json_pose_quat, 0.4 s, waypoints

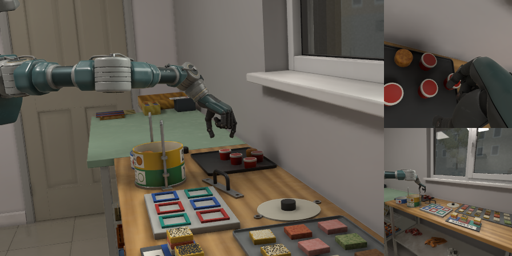R 527 -558 949, 4 3 -100, 43 -90 -1, 31, tips 14 15 124, 15 79 125, 6 43 74, -10 40 66, -21 39 59. Base. Camera -713 -1540 1272, 73 66 -18, 66 -75 -7
{"arm": {"position": [0.527, -0.558, 0.949], "rotation": [0.010, -0.975, -0.222, -0.021], "gripper": 0.031, "thumb": [0.014, 0.015, 0.124], "index": [0.015, 0.079, 0.125], "middle": [0.006, 0.043, 0.074], "ring": [-0.010, 0.040, 0.066], "little": [-0.021, 0.039, 0.059]}, "base": [0.000, 0.000, 0.000]}

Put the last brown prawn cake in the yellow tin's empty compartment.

{"arm": {"position": [0.654, -0.586, 0.903], "rotation": [0.008, -0.960, -0.279, -0.033], "gripper": 0.032, "thumb": [0.014, 0.014, 0.124], "little": [-0.021, 0.039, 0.058]}}
